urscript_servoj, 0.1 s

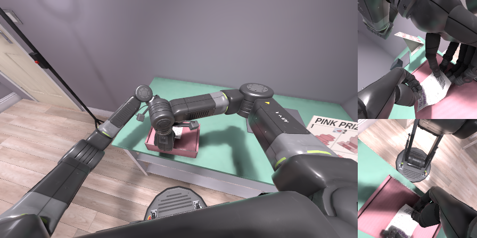R joints 79 18 -89 114 75 -93 -63, 352 -31 903, 60 -23 -77, -72 28 -64, 1, tips 15 35 125, 21 49 125, 4 53 124, -13 49 122, -28 51 109. L joints 53 12 -51 81 87 -80 -63, 432 -65 895, -1 -22 -98, 37 91 -21, 0, tips 15 -44 123, 21 -56 125, 4 -55 125, -12 -56 122, -27 -58 109. Torso joints 304. Base. Head -10 50. Camera 82 -12 1388, 61 -11 -79, -17 -98 1
servoj([1.3828, 0.3147, -1.5611, 1.9981, 1.3107, -1.6218, -1.0958]) # right
rq_move(253) # right
set_thumb([0.015, 0.035, 0.125]) # right
set_index([0.021, 0.049, 0.125]) # right
set_middle([0.004, 0.053, 0.124]) # right
set_ring([-0.013, 0.049, 0.122]) # right
set_little([-0.028, 0.051, 0.109]) # right
servoj([0.9282, 0.2076, -0.8881, 1.4057, 1.5216, -1.3883, -1.0910]) # left
rq_move(255) # left
set_thumb([0.015, -0.044, 0.123]) # left
set_index([0.021, -0.056, 0.125]) # left
set_middle([0.004, -0.055, 0.125]) # left
set_ring([-0.012, -0.056, 0.122]) # left
set_little([-0.027, -0.058, 0.109]) # left
set_torso([0.304])
set_base([0.000, 0.000, 0.0000])
set_head([-0.1738, 0.8735])

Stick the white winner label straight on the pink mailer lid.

servoj([1.3843, 0.3147, -1.5590, 1.9971, 1.3135, -1.6226, -1.0978]) # right
rq_move(217) # right
set_thumb([0.015, 0.029, 0.124]) # right
set_index([0.021, 0.062, 0.125]) # right
set_middle([0.004, 0.061, 0.125]) # right
set_ring([-0.012, 0.057, 0.121]) # right
set_little([-0.028, 0.060, 0.109]) # right
servoj([0.9165, 0.2069, -0.8927, 1.3968, 1.5172, -1.3814, -1.1014]) # left
rq_move(243) # left
set_thumb([0.016, -0.036, 0.125]) # left
set_middle([0.004, -0.056, 0.125]) # left
set_little([-0.028, -0.057, 0.109]) # left
set_base([0.000, 0.000, -0.0003])
